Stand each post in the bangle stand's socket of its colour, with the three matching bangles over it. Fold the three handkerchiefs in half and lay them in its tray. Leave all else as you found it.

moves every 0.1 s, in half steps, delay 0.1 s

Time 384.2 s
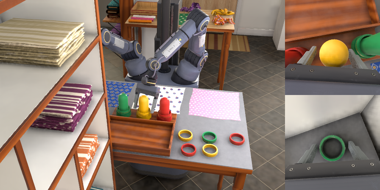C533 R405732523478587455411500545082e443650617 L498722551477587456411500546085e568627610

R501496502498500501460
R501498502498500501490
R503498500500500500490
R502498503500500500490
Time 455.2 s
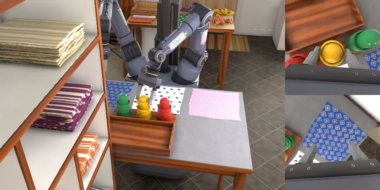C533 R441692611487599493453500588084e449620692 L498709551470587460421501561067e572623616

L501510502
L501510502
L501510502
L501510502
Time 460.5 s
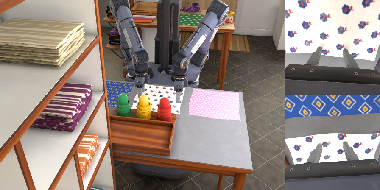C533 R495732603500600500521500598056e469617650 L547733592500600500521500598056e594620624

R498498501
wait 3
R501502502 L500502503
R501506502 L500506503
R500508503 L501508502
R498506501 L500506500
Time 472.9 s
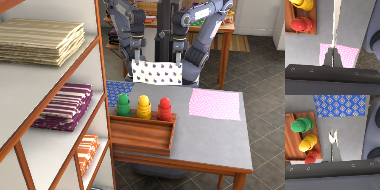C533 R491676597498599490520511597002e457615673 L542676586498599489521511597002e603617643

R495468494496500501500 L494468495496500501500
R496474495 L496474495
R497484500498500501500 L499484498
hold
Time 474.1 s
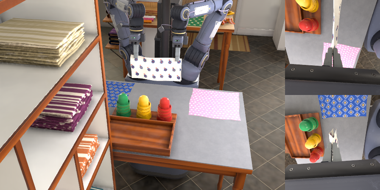C533 R490670595497599487520514597002e457615673 L541670585497599487521513597002e602617642

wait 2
R497498490497500500500 L494498489498500501500
R490496477496500501500 L489496476496500501500
R484496467496502501500 L486496465494500502500
R482494461494502499500 L483494462494500502500
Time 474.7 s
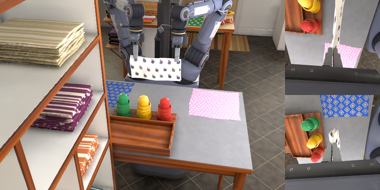C533 R489670593497599485520515597002e458615672 L540670582497599486521515597002e601617641

R479492453493500501500 L479492453493500501500
R477492447491500502500 L475492448491500502500
R475492441491500502500 L473492442491500502500
R472492438491500502500 L473492440491500502500
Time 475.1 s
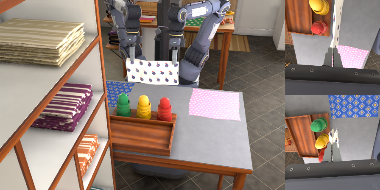C533 R484669583496598481521519596002e460615668 L536669572496598481521519596002e597617634

R472492435491500502500 L472492435491500502500
R474494434491500502500 L473492432490500503500
R476496433491500502500 L476494433490500503500
R477496432491502502500 L476496433491500502500
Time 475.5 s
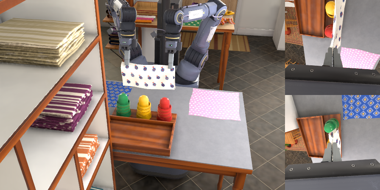C533 R479667569495597476520525595002e463616659 L530667558495597476521525595002e590619625

R478498433491500502500 L478498433491500502500
R480500432491500502500 L480500432492500503500
R480500432491500502500 L482500431492500503500
R480500432492500503500 L480500432491500502500
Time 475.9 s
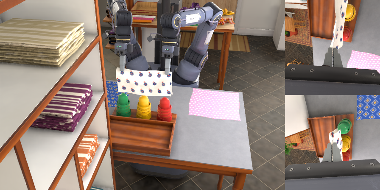C533 R474667554494595471520530593002e466618649 L525667544493595470520530593002e583622616

R480502432492500503500 L480502432491500502500
R481504434491500502500 L481504434491500502500
R483510432491500502500 L483510432493500501500
R482518435491500502500 L482518435493500501500
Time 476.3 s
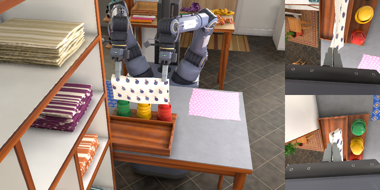C533 R469668539493594466520535592002e468623637 L521668528492594466520535591002e576627607

R484526437491500502500 L484526437491500502500
R485530441491500502500 L486530440491500502500
R489536443491500502500 L487536444491500502500
R489540447493500501500 L488542446491500502500
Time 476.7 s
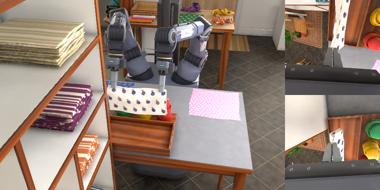C533 R466673525492592461519540590002e469629627 L517673515492592461520540590002e569634599

R489544447493500501500 L489544447491500502500
R489544450491500502500 L489544450492500503500
R490546455 L490546455494500502500
R492546463494500502500 L493548462494500502500
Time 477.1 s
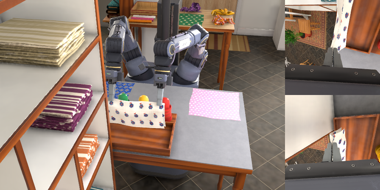C533 R463682514491589456519545587002e470636618 L514682503490589456519545587002e564641593

R494546476 L494544476496500501500
R497544487 L497544487
R499538493 L498538494
R499534496 L499534496
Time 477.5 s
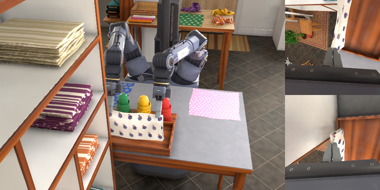C533 R462693507490588454519547586002e469642613 L513693496490588454519547586002e563647589

R499528498 L499526498
R500520500 L500522500
R501510502 L501510502
hold
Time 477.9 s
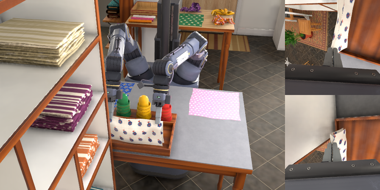C533 R462699506490588454519547586002e469643612 L513699495490588454519547586002e563648588

R500498503 L500498503
hold
hold
hold
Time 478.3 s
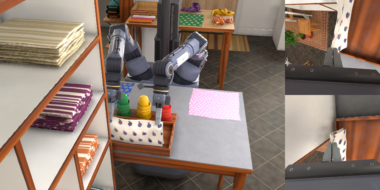C533 R462699506490588454519547586002e469643612 L513699495490588454519547586002e563648588

hold
hold
hold
hold
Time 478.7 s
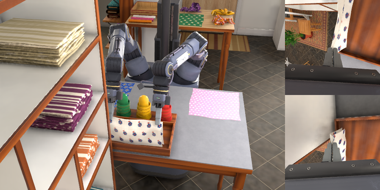C533 R462699506490588454519547586002e469643612 L513699495490588454519547586002e563648588

hold
hold
R499500496496500501500 L500500497496500501500
R498502491491500502500 L500502490491500502500
R497502487487500503500 L499504486488500501500
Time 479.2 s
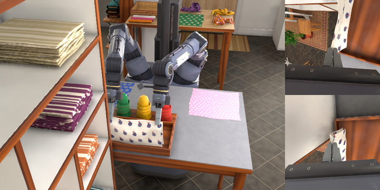C533 R462700506490588453519548586002e469643612 L513699495489588453519548586002e563648588

R497502487487500503500 L499506486487500503500
R499510488490500503500 L500512490488500501500
R499518496493500501500 L500516497
R502516509 L501514507
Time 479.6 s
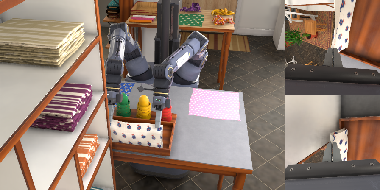C533 R461701503488584446518555582002e469642613 L512701492488583446518555582002e564647588

R502510519 L504510518
R506506524 L506506524
R507506525 L507504525
R507506525 L505506526
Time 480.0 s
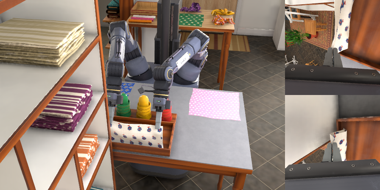C533 R461704505489583445518556581002e469640615 L513704494488583445518556581002e566645590

R505506526503500500500 L505506526503500500500
R505510526506500501500 L505510526504500499500
R506514524507500499500 L506512524506500498500
R504514522508500497500 L504516522507500499500
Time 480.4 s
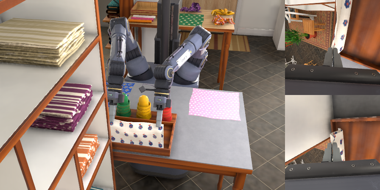C533 R463706511488584447518555582002e470636618 L514706500489584447518554582002e568642592

R504514522508500497500 L504514522509500498500
R504514522509500498500 L506514524509500498500
R507514522507500499500 L504514522509500498500
R506514521507500499500 L506514521507498499500
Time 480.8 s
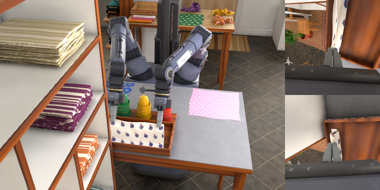C533 R463709515490587451519550585002e469636619 L515709504490587452519549585002e569641592

R504512518507500499500 L504512518506500498500
L503506510
R502502506
hold
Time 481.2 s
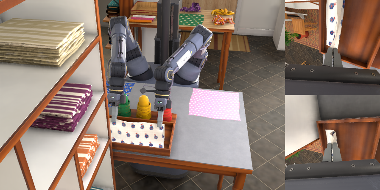C533 R464712518490589456519546587002e469636619 L516712507491589455519545587002e569641592

hold
L500498503
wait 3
R501504507502500499500 L502504506503500500500
R503512513506500498500 L503512513507500499500
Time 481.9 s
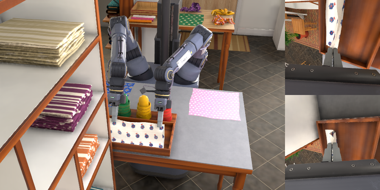C533 R464712518490589456519545587002e469636619 L516712507491589456519545587002e569641592

R502516516509500498500 L504516518509500498500
R504518518510500497500 L505518519509500498500
R503518520510500497500 L505518519509498498500
R503520520510500497500 L503520520510500497500
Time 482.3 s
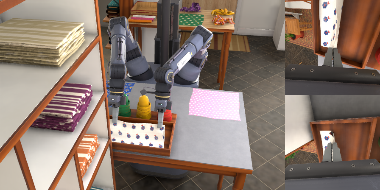C533 R465716521492592461520539590002e469636618 L516716510492592461519540590002e570641592

R503520520509500498500 L503520520512500499500
R503520520512500499500 L505520519512500499500
R505520519512500499500 L505520519512500499500
R504520518510500497500 L503520520510500497500
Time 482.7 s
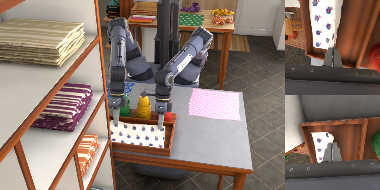C533 R466721525493595469520532593002e468637618 L517720514493595469520532593002e570643591

R505520519510500497500 L503520520512500496500
R505520519513500497500 L505520519513500497500
R504518518512500499500 L505518516512500499500
R502514516510500497500 L505516516509500498500
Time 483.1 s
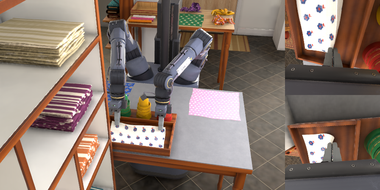C533 R467726529495597478521523595002e468639615 L518725518495597478520522595002e569645589

R502512516509500498500 L502512516509500498500
R503510513507500499500 L501510512507500499500
R503506508504500499500 L502504506504500499500
L501500504
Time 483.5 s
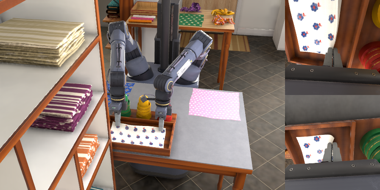C533 R467728531496598483521518596002e468641614 L518728520496598483520517596002e569647588

hold
hold
R500498503500500500524 L501498502500500500524
hold
hold
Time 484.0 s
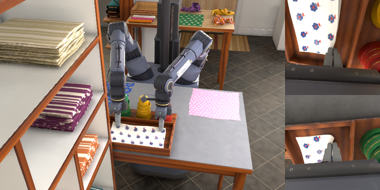C533 R467728531497598483521517596002e468641614 L518728520496599483520517596002e569647588

hold
hold
hold
hold
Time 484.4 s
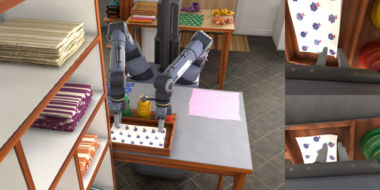C533 R467728531497599483521517596026e468641614 L518728520496599483520517596026e569647588

hold
R502494503502500499500 L501496504502500499500
R502492506504498499500 L501494507504500499500
R502490509509498498500 L502490509509500498500
R502486509512500499500 L502486509510500497500
R501474512512500499500 L503476510512500496500
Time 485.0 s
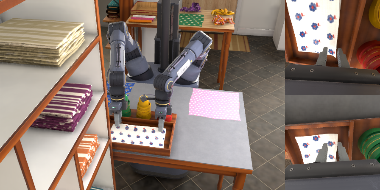C533 R467727532498599486520514597026e468641614 L518727521497599487520514597026e569647587

R503462513512500499500 L501464512512500499500
R503452510509500498500 L503452510509500498500
R503448508 L503446508
R501444507 L501444507
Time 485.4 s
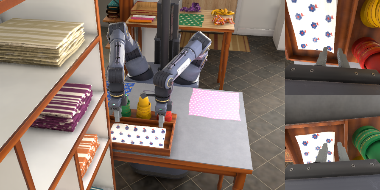C533 R468720534499600494521506598026e468641614 L519720523499600494521506598026e567647587

R501444507497500500500 L501444507496500501500
R501446507494500502500 L501446507494500502500
R501444507491500502500 L502442506493500501500
R502444506491500502500 L502444506491500502500
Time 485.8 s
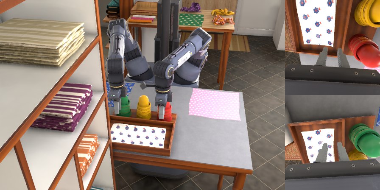C533 R468709535499600492521508598026e468637617 L519709524498600492521508598026e568643591

R501444504491500502500 L502446506491500502500
R502444506492500503500 L502446506491500502500
R502448506494500502500 L501448504493500501500
R501454504494500502500 L501454504494500502500
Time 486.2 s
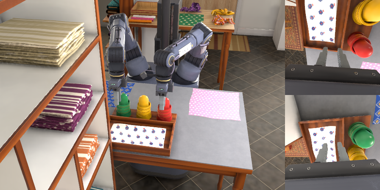C533 R468697536497599486520514597026e469633622 L519697525497599486521514597026e569638595

R501464504494500502500 L501462504494500502500
R501478504 L501476504
hold
hold
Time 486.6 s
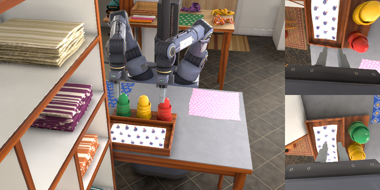C533 R468689536496598483520518596026e469630625 L519689526496598482521518596026e570636597

hold
R517496515502500499530 L517498515502500499530
R535496529e499490516 L535498529e535486513
R552494541503500498500e506484524 L551494539504500499500
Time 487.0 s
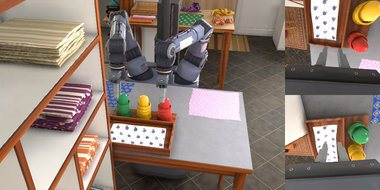C533 R469690537496599483520517596026e469630626 L520690526497599483521517596026e571635598

R558494546504500499500e512482526 L558494546506500501500
R569494553506500498500 L568494551507500499500
R575494558506500498500 L577494557506500498500
R577494559506500498500 L577492559506500498500
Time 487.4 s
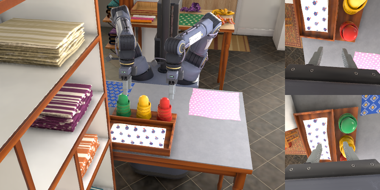C533 R481689546497599486520514597056e471626632 L533689535497599486521514597056e583629605

R579494560507500499500 L578494561507500499500
R579496560507500499500 L579496560509500498500
R579502555506500498500 L579500555
R580508554506500498500 L582506553506500498500
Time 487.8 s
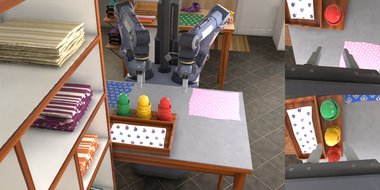C533 R498688558498600490521510597056e475622638 L549688547498600491521509597056e594624617

R582510550506500498500 L583512552506500498500
R583518545 L583518545506500498500
R583524542504500499500 L583522542504500499500
R581530539 L581528536504500499500
